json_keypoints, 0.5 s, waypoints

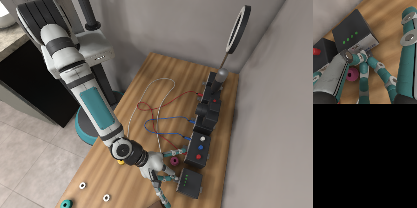R 822 152 53, 58 46 -67, -53 -41 -74, 6, tips 0 -8 144, 97 -32 141, 9 8 146, -9 8 146, -104 -34 137. Camera 868 65 719, -46 27 -85, 51 86 -1
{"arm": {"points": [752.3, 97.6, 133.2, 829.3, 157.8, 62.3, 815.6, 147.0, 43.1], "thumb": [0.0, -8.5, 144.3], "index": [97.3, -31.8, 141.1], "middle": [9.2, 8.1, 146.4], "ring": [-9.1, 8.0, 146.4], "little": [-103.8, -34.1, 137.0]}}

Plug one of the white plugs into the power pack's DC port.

{"arm": {"points": [756.3, 101.2, 133.9, 831.9, 160.3, 61.0, 821.4, 152.0, 46.2], "thumb": [0.0, -8.0, 144.7], "middle": [5.2, 7.2, 144.9], "ring": [-5.0, 7.1, 145.1], "little": [-104.0, -34.3, 137.1]}}
